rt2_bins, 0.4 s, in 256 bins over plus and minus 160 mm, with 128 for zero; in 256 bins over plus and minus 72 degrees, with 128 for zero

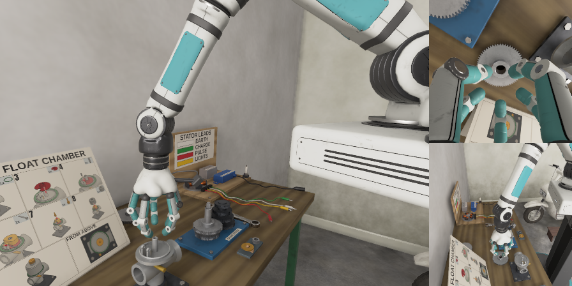R 441 335 81, -1 0 -100, 1 100 0, 46, tips 0 -31 146, 30 -10 146, 18 25 146, -18 25 146, -30 -10 146. Base. Camera -99 594 400, 77 -61 -18, -62 -79 4

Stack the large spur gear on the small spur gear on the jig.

0 128 128 122 128 128 128 180 128 128 128 128 128 128 128 128 128 128 128 128 128 128 128 128 128 128
